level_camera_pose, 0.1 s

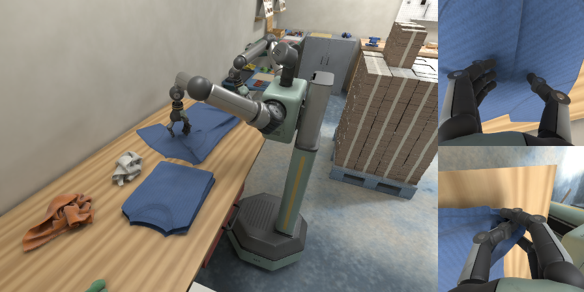R 210 703 1529, 41 90 -16, 82 -44 -36, 0, tips 0 4 138, 23 -9 140, 0 18 149, -23 -9 140. L -198 726 1211, 0 100 0, -83 -1 -55, 54, tips 0 38 145, 23 -34 146, 0 -34 146, -23 -34 147. Base. Camera 1635, 2 55 83, 100 -3 0
R552676632541590484582456464000t500500500i500500500m500500500r500500500 L450682553500600500417499445054t500500500i500500500m500500500r500500500 B500500500

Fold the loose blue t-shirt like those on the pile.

Rt500514490m500471488r500499499 L451682553501600500418500443049t500497500i500501500m500501500r500501500
